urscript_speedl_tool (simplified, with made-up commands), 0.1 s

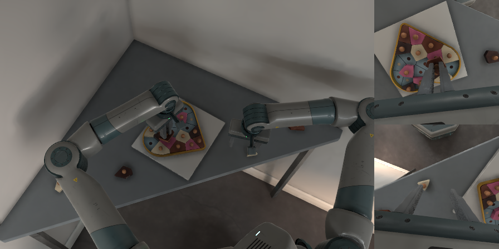R 230 1308 563, 1 100 8, -97 -1 22, 74. L -46 1294 604, 0 100 -1, -70 -1 -72, 13. Base. Camera 1374, 2 90 44, 100 -2 0

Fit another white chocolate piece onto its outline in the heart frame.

right: speedl(in_tool([-0.015, -0.071, 0.013, 0.02, -0.01, -0.10]), a=5)
right: rq_move(108)
left: speedl(in_tool([-0.003, -0.074, 0.012, -0.02, -0.07, -0.17]), a=5)
left: rq_move(237)
set_base([0.000, 0.000, 0.00])
